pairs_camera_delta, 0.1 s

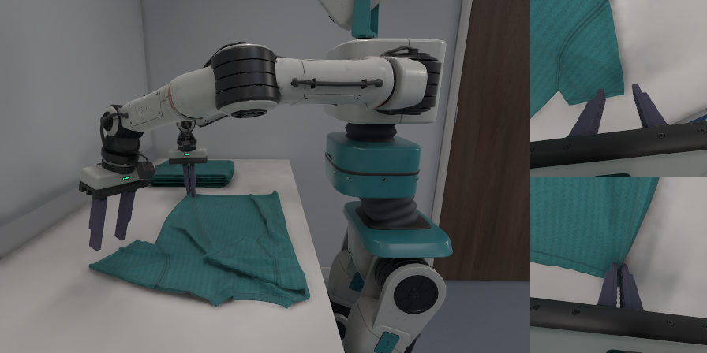R -272 64 1243, 2 97 26, -100 4 -5, 6. L -334 131 721, -27 91 32, -46 17 -87, 51. Base. Camera 399, 1 -97 -26

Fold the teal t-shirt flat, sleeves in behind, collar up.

R: position x=+1 y=+2 z=+1 rotation rx=+0.1 ry=+0.0 rz=-0.2 grip=+1 | L: position x=-12 y=+21 z=+13 rotation rx=+2.0 ry=+0.9 rz=-1.3 | base forward=+0 left=+0 turn_left=+0.0
